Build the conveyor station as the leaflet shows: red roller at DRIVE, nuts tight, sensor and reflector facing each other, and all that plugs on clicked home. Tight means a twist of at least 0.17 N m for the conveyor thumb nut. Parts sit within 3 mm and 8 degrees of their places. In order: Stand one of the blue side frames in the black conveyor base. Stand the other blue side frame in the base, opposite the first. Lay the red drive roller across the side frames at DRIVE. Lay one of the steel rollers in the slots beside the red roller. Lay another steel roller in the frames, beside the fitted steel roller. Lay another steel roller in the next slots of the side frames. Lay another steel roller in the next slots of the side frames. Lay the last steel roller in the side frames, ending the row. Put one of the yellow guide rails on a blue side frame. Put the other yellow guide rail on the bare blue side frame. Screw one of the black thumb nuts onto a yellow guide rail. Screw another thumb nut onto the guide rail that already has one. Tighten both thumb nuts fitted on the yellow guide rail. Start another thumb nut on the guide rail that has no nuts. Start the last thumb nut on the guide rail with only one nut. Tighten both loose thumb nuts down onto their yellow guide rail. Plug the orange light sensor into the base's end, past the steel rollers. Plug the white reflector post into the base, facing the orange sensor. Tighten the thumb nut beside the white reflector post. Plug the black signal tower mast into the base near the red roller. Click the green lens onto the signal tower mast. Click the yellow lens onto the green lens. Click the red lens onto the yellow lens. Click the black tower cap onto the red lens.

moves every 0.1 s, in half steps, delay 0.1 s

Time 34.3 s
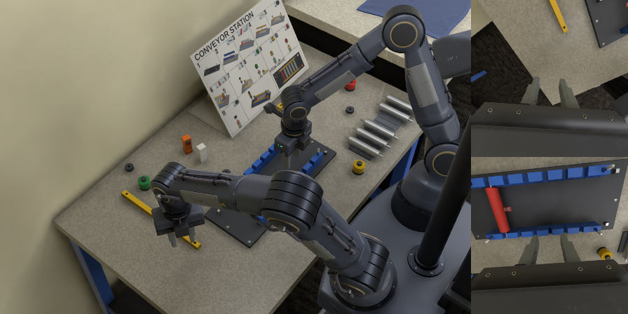C551 R532833517500600500563500578038e589724523 L459812437500600500596500528034e519719400

R599518556
R599520556
R599520558
R599520558
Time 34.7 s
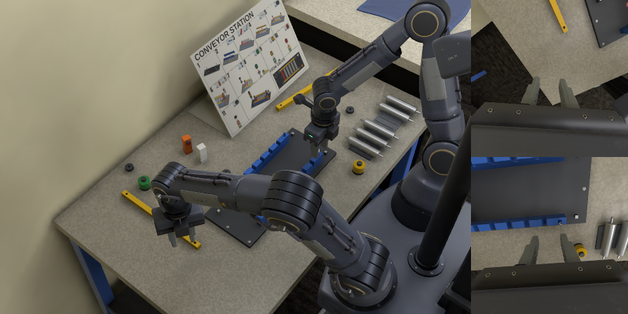C551 R552837529500600500563500578038e603721528 L459812438500600500596500528034e519719400

R599520558
R599520556
R597518556
R589518551
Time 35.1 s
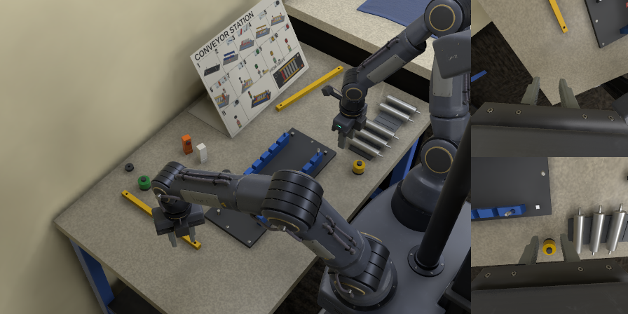C551 R573842541500600500563500578038e616719530 L459811438500600500596500528034e519719400

R576520544
R557520531
R532512517
hold
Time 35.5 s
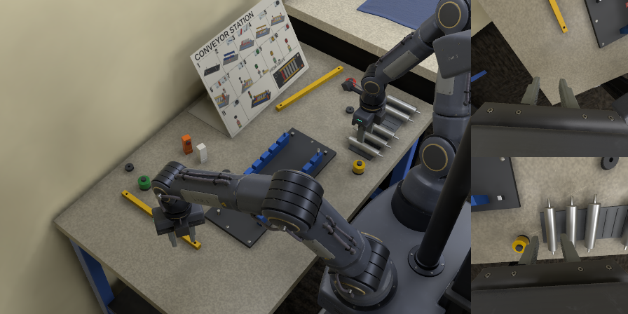C551 R587846549500600500563500578038e623720531 L459811438500600500596500528034e519719400

hold
hold
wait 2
R500500498
hold
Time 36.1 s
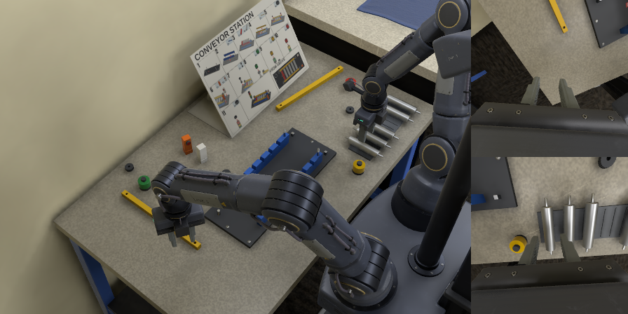C551 R587846549500600500563500578038e623720531 L459811438500600500596500528034e519719400

hold
hold
R502462498
R502424498
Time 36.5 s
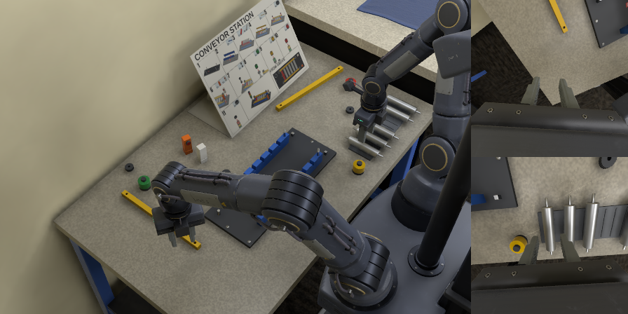C551 R587846549500600500563500578038e623720532 L459812438500600500596500528034e519719400

R502400498
R502398498
R502416498
R502440498
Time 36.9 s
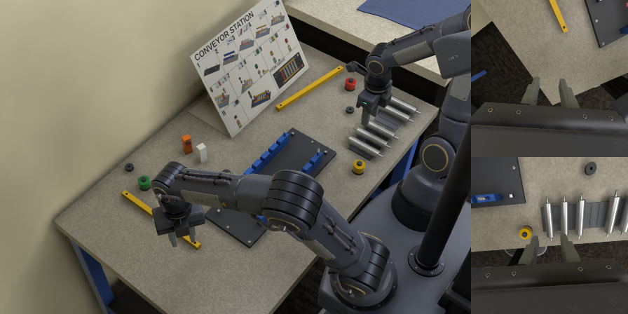C551 R587825549500600501563500578038e635715519 L459811438500600500596500528034e519719400

R502470498
hold
R502498500
hold
hold
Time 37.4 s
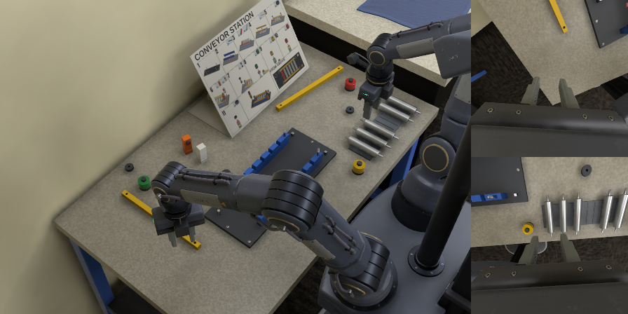C551 R587820549500600500563500578038e639714514 L459812438500600500596500528034e519719401

hold
R500536500
R500570500500502500500
R502588500
R502586500
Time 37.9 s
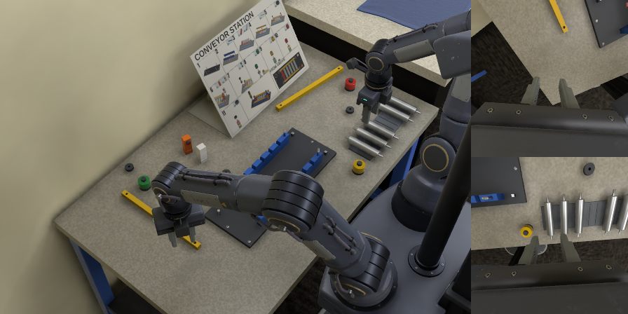C551 R587827549500600500563500577038e635715519 L459811438500600500596500528034e519719401

R502586498
R502586498
R502584498
R502582498
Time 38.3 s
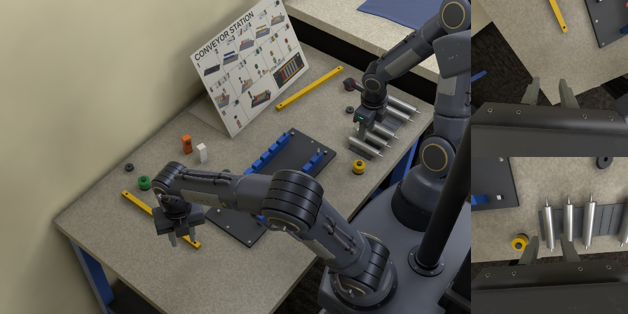C551 R587846549500600500564500577038e623720531 L459811438500600500596500528034e519719400

R502562500
R502538500
R502514500
hold
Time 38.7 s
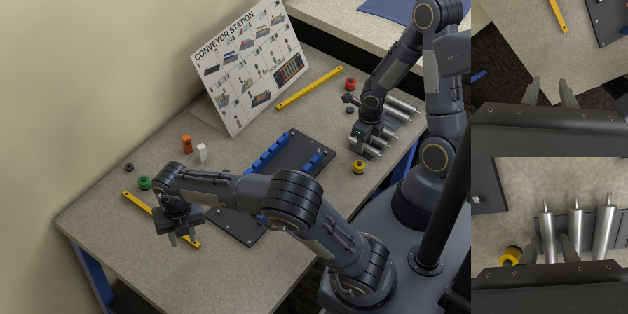C551 R587859549500600500564500577038e612727540 L459812438500600500596500528034e519719400

hold
R502498498500500500462
hold
hold
hold
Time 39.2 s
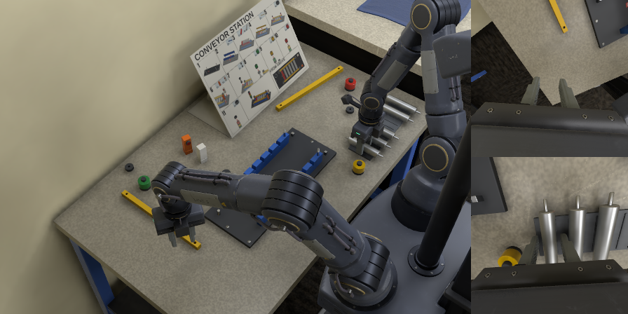C551 R587860549500600500564500577038e612727540 L459811438500600500596500528034e519719400

hold
hold
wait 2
R502464500
R500426500
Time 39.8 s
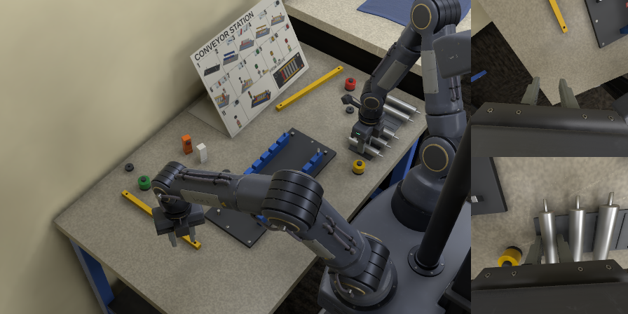C551 R587860549500600500564500577024e612727540 L459811438500600500596500528034e519719400

R500402498
R498398496
R475410486
R447428472
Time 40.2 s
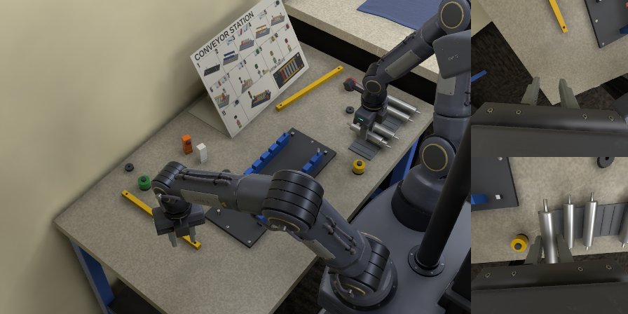C551 R587842549500600500564500577024e626718528 L459811438500600500596500528034e519719400

R424456458
R414482451
R407498448e442512525
R407504448
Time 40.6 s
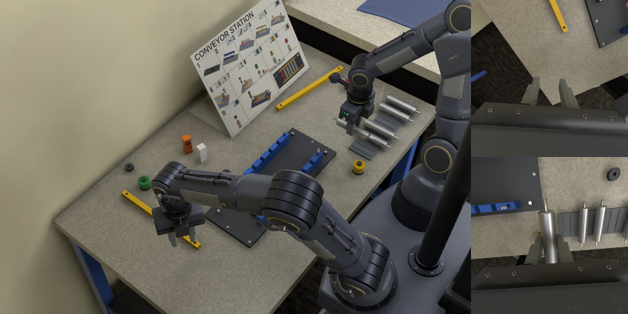C551 R573832541501600500564499577024e624716525 L459811438500600500596500528034e519719401

R407506448
R407508448
R407510448
R407512450
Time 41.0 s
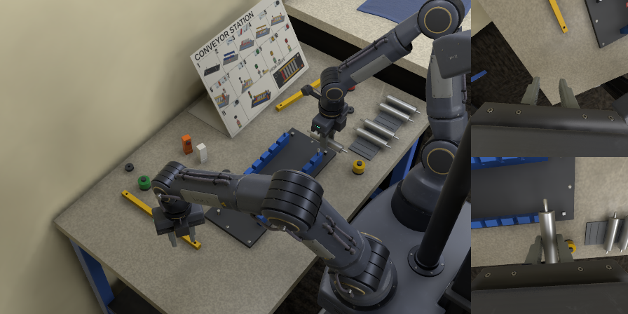C551 R553833531501600500564499577024e609720529 L459811438500600500596500528034e519719400

R407514450
R409516449
R411518449500498502500
R411520449
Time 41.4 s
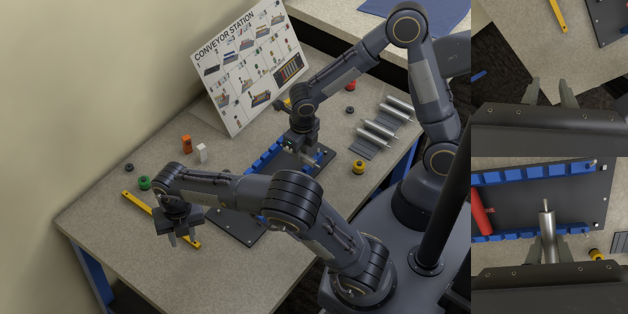C551 R533836520501600500564499577024e590725527 L459812438500600500596500528034e519718400

R414524451
R418524455
R435524465
R452522474
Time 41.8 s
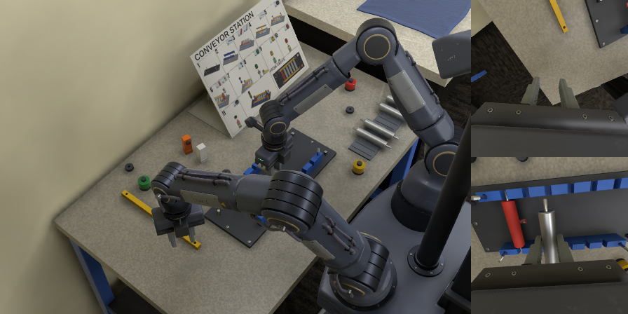C551 R514842510501600500563499577024e574733522 L459812437500600500596500528034e519718400

R477514488
hold
hold
hold
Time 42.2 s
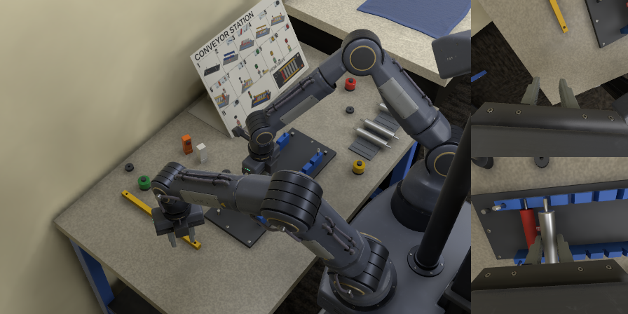C551 R507845506500600500563500578024e568738520 L459812437500600500596500528034e519718400

R502498500
hold
R502508500
R504526502
R504536502
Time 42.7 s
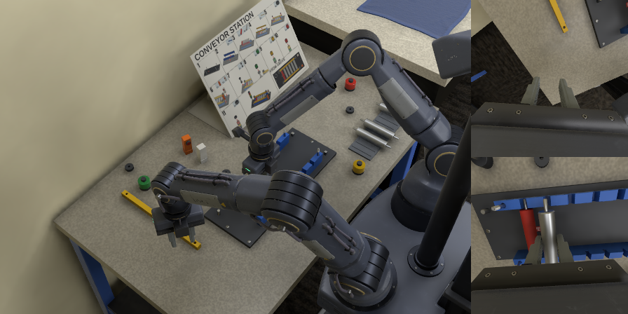C551 R507846506500600500563500578024e567738520 L459812437500600500596500528034e519718400

R502528502
R502518502e491516509
R502518500
R504516500
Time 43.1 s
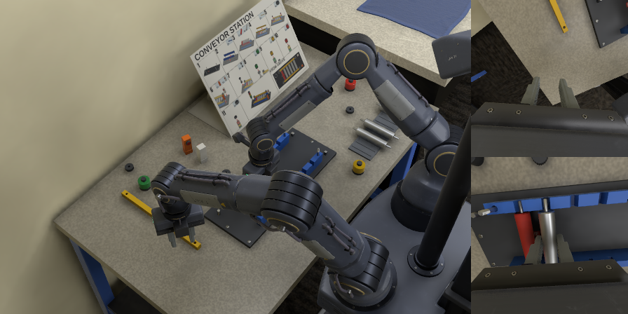C551 R508852507500600500563500578024e565741520 L459812437500600500596500528034e519718400

R502506500
hold
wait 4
R504498502
hold
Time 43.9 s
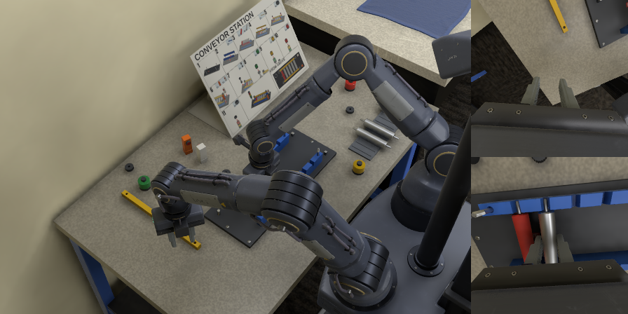C551 R508854506500600500563500578024e564742521 L459812437500600500596500528034e519719400

hold
hold
R502498500500500500510
R502498500500500500508
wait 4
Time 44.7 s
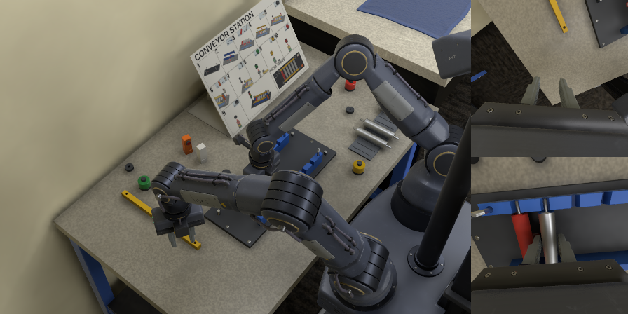C551 R508854507500600500563500578032e564742521 L459812437500600500596500528034e519719400

hold
hold
R502460502
R504420502500500500506
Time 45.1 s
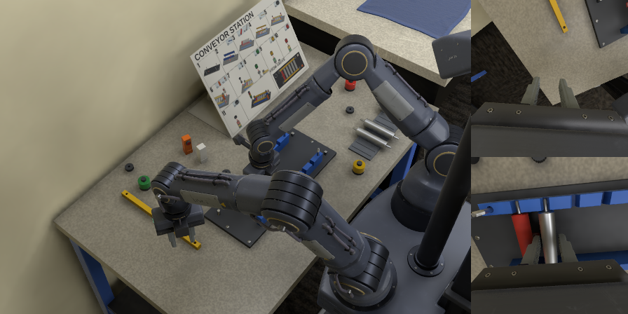C551 R508854507500600500563500578032e564742521 L459812437500600500596500528034e519719400

R504394502
R512394505
R540418523
R574452542
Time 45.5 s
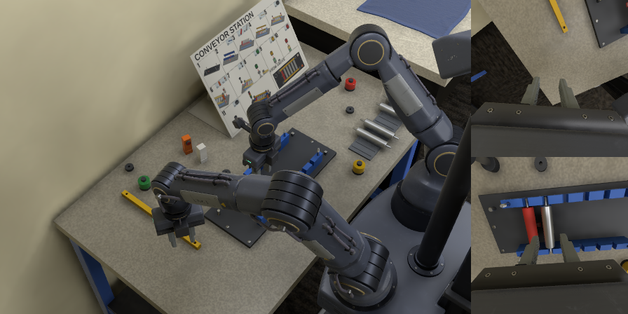C551 R508835507500600500563500578038e573733520 L459812437500600500596500528034e519718400

R593488554
R599508560
R599518560
R601520558
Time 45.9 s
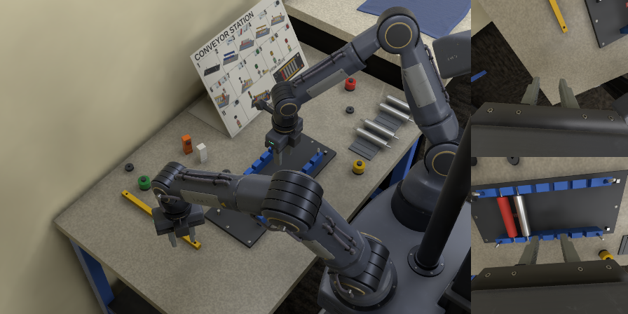C551 R525830517500600500563500577038e589725525 L459812438500600500596500528034e519719400

R601520558
R601520558
R601520560e568492520
R599518558 L502498500
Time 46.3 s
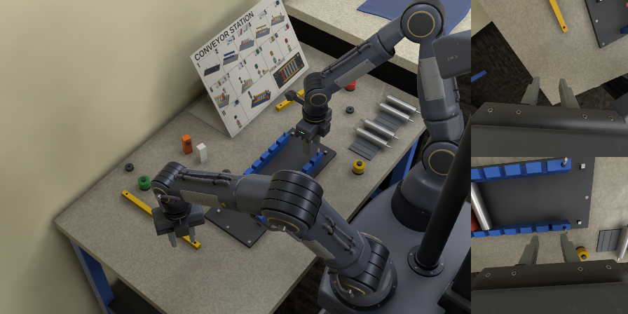C551 R547834530500600500563500578038e603721529 L459812438500600500596500528034e519719400

R599520558
R599520558
R597518556
R599518558
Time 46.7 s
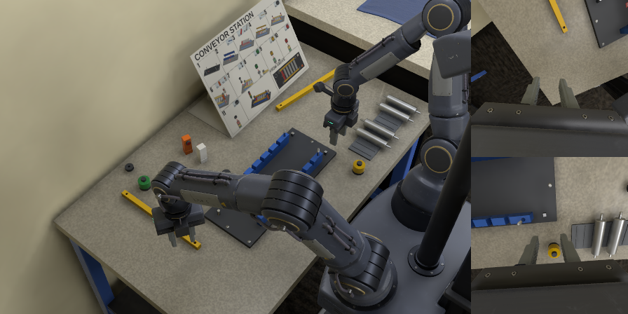C551 R567839542500600500563500578038e617720531 L459811438500600500596500528034e519718400

R595520556
R593520554
R576520544
R557520531
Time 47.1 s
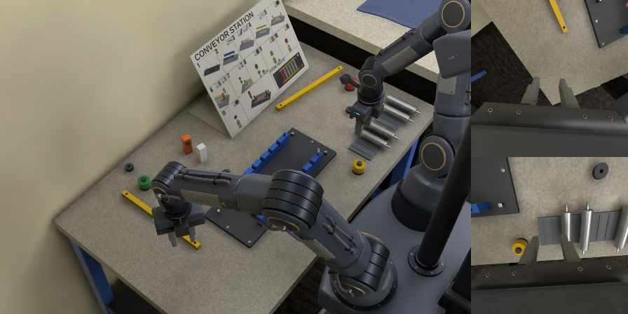C551 R587843554500600500563500578038e626720532 L459811438500600500596500528034e519718400

R531512515
hold
R502498500
hold
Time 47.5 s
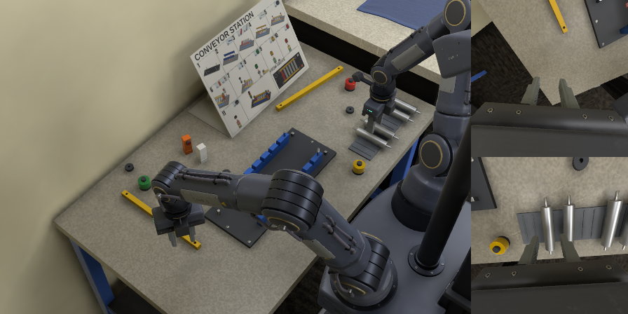C551 R595846558500600500563500578038e629721533 L459811438500600500596500528034e519718401

R500494500
R500462498
R500426498
R502404498
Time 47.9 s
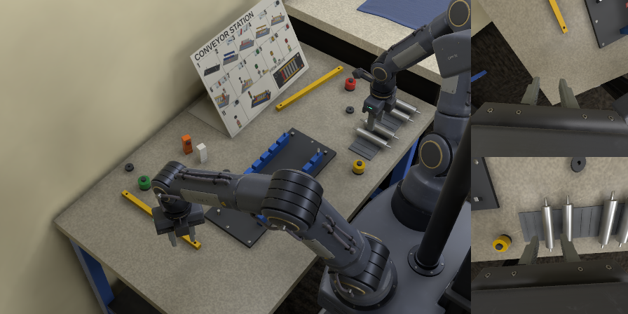C551 R595841558500600500563500578038e630720531 L459811438500600500596500528034e519719400

R502398498
R500414498
R500444498
R500470500
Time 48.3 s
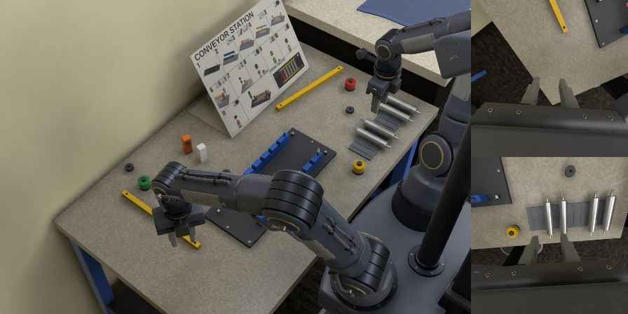C551 R595822558500600500563499578038e638714517 L459811438500600500596500528034e519718401

hold
R502498500
hold
R502504498
R502534498
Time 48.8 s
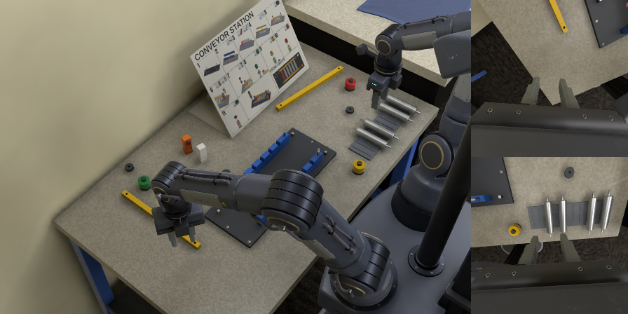C551 R595820558500600500563500578038e639714515 L459811438500600500596500528034e519719401

R502568498
R502586498
R502586498500500502500
R502586498
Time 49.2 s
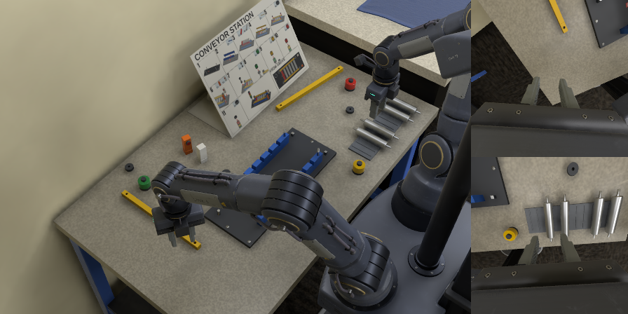C551 R595832558501600500563500578038e635716523 L459811438500600500596500528034e519719401

R502586498
R502586498
R502580500
R500560500
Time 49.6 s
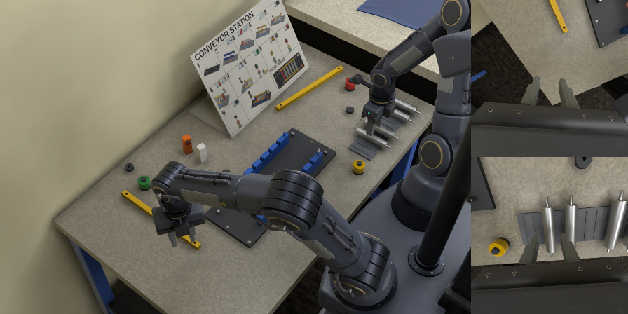C551 R595851558500600500563500577038e626723536 L459811438500600500596500528034e519718400

R500536500
R502514498e493512513
hold
hold
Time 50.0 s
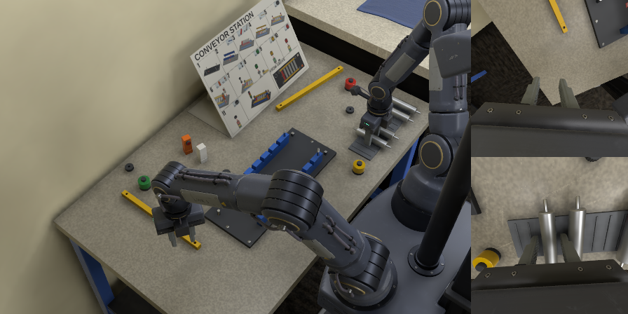C551 R595860558500600500563500578038e620729543 L459811438500600500596500528034e519718400

R502498500500500500462
hold
hold
hold
hold
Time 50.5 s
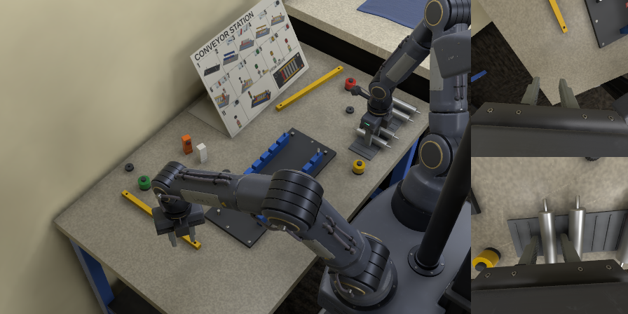C551 R595860558500600500563500577038e621729543 L459811438500600500596500528034e519718400

hold
hold
hold
R500464498
R500426498
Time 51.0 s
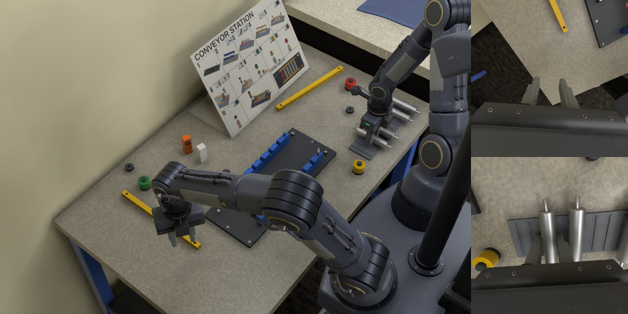C551 R595860558500600500563500577024e621729543 L459811438500600500596500528034e519718400

R502400498
R498398496
R473410484
R445428470
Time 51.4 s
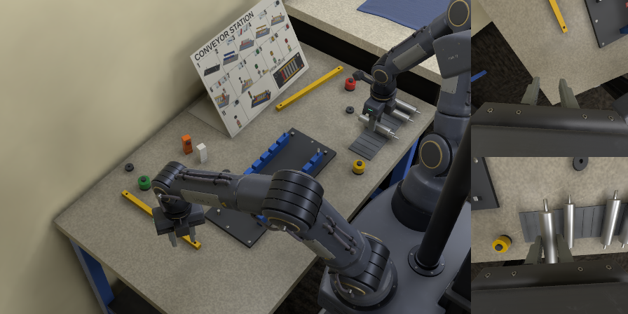C551 R595842558500600500563500577024e631719530 L459811438500600500596500528034e519718400

R424458458
R412482451
R405498448
R407504446
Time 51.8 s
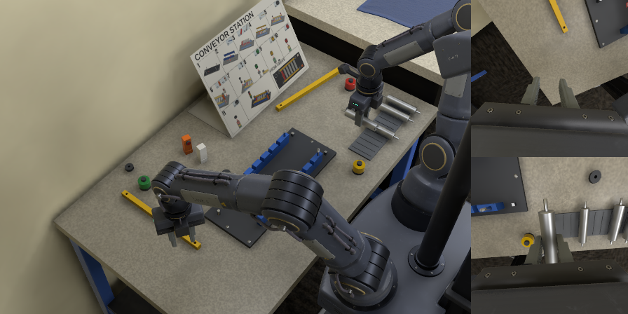C551 R580832550500600500563500577024e629717526 L459811438500600500596500528034e519719401

R407506446
R407508448
R405510448
R407512448
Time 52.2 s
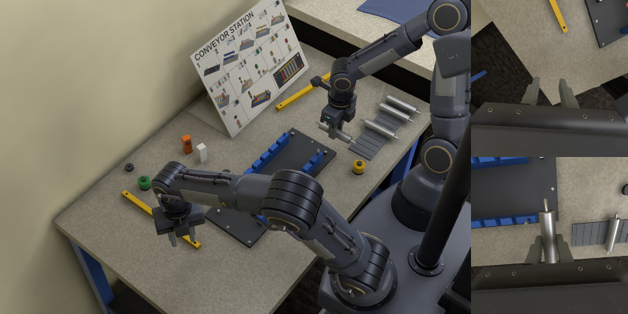C551 R560833539500600500563500577024e615720531 L459811438500600500596500528034e519718400

R409514447
R409516447e416530505
R407518448
R409520449
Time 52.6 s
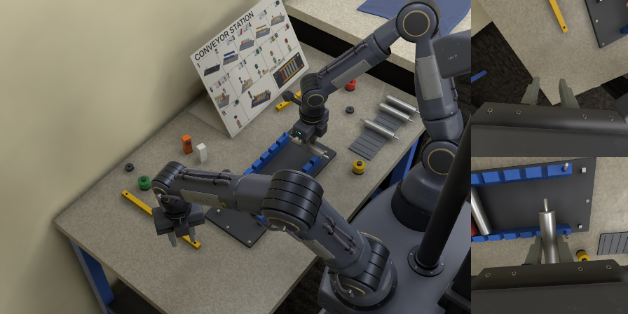C551 R540836528500600500563500577024e597725532 L459811438500600500596500528034e519718400

R414522451
R418524453
R435524463
R454522474
